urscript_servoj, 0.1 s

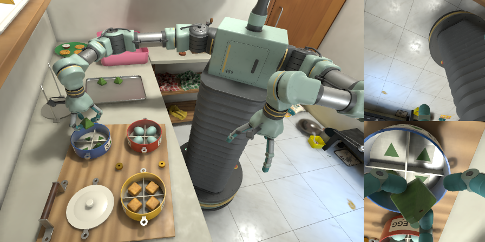R joints 74 68 -73 77 -132 111 -33, 482 -532 116, 0 1 -100, -100 -10 0, 44, tips 0 -30 132, 28 16 135, -23 16 133. L joints 101 32 -88 112 -116 114 -47, 436 113 239, 0 0 -100, 0 -100 0, 142, tips 0 82 147, 71 -41 147, -71 -41 147. Torso joints 365. Base. Camera 928 -21 732, -70 -17 -69, -33 94 10
servoj([1.2986, 1.1843, -1.2785, 1.3512, -2.3002, 1.9322, -0.5733]) # right
rq_move(176) # right
set_thumb([0.000, -0.030, 0.132]) # right
set_index([0.028, 0.016, 0.135]) # right
set_middle([-0.023, 0.016, 0.133]) # right
servoj([1.7682, 0.5543, -1.5428, 1.9556, -2.0265, 1.9947, -0.8202]) # left
rq_move(0) # left
set_thumb([0.000, 0.082, 0.147]) # left
set_index([0.071, -0.041, 0.147]) # left
set_middle([-0.071, -0.041, 0.147]) # left
set_torso([0.365])
set_base([0.000, 0.000, 0.0000])

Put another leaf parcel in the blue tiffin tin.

servoj([1.3020, 1.1791, -1.2808, 1.3507, -2.3047, 1.9362, -0.5703]) # right
rq_move(202) # right
set_thumb([0.000, -0.025, 0.130]) # right
set_middle([-0.017, 0.009, 0.129]) # right
servoj([1.7663, 0.5591, -1.5451, 1.9510, -2.0264, 1.9922, -0.8284]) # left
set_base([-0.027, -0.039, 0.0575])
